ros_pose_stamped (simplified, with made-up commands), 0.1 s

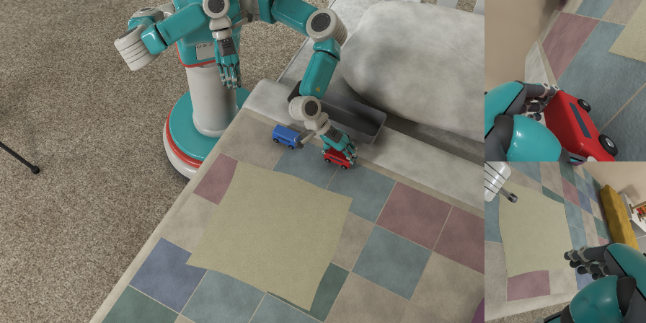R 360 7 247, 0 0 -100, 100 0 0, 63, tips 10 -8 81, 14 69 82, 3 70 83, -8 70 80, -19 69 68. L 525 220 38, 12 13 -98, -69 -70 -17, 63, tips 11 8 81, 13 -71 81, 2 -68 82, -9 -69 80, -18 -65 69. Camera 1257 -160 1308, -52 10 -85, 26 97 -5
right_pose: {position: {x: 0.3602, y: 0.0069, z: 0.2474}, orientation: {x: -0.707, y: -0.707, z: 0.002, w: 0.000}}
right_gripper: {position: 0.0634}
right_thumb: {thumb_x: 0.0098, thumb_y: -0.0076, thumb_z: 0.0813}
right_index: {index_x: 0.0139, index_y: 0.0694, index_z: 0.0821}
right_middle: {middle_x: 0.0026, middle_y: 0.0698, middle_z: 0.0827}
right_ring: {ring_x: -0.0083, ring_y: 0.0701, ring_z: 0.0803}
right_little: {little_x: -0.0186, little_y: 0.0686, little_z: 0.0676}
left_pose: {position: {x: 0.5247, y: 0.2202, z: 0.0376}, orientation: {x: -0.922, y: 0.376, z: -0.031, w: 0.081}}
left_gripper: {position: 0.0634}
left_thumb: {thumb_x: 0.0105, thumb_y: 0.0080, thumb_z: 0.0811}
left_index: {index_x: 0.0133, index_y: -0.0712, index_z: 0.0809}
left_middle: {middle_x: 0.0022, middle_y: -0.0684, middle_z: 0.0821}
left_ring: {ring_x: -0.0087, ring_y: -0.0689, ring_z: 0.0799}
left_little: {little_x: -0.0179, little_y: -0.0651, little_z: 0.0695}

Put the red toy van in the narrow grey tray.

right_pose: {position: {x: 0.3596, y: 0.0069, z: 0.2478}, orientation: {x: -0.707, y: -0.707, z: 0.001, w: 0.000}}
left_pose: {position: {x: 0.5218, y: 0.2217, z: 0.0736}, orientation: {x: -0.922, y: 0.377, z: -0.031, w: 0.082}}
left_gripper: {position: 0.0529}
left_thumb: {thumb_x: 0.0109, thumb_y: -0.0281, thumb_z: 0.0808}
left_index: {index_x: 0.0128, index_y: -0.0509, index_z: 0.0845}
left_middle: {middle_x: 0.0026, middle_y: -0.0615, middle_z: 0.0820}
left_ring: {ring_x: -0.0084, ring_y: -0.0612, ring_z: 0.0816}
left_little: {little_x: -0.0181, little_y: -0.0663, little_z: 0.0686}
